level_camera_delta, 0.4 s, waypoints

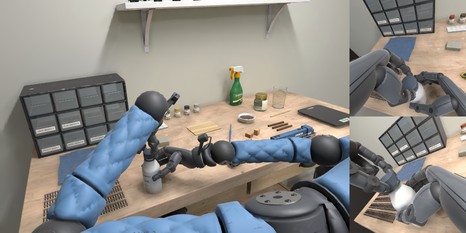R -92 430 606, -81 34 -48, -51 -1 86, 46, tips 17 12 123, 26 74 125, 6 75 125, -15 74 121. L -95 362 600, 23 94 26, 84 -6 -53, 15, tips 14 -24 123, 25 -66 125, 6 -45 64, -13 -41 58. Camera 498, -2 39 92, 100 5 0

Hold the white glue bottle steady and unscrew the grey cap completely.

R501505502500500499485t503538491i498479494m500488496r500495499 L501501499500462500485t509462485i497537481m500500500r500500500
